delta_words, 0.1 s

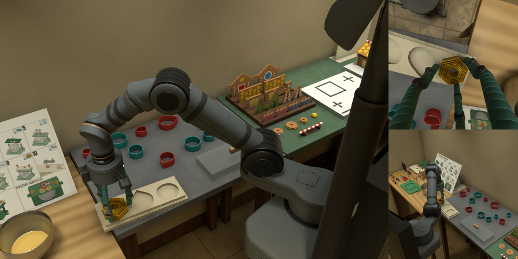R -263 904 805, 1 100 -1, -7 -1 -100, 77. Base. Camera 944, -1 61 80, 100 2 0

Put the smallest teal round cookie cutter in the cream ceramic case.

R up 13 tipaway 0 B500500500
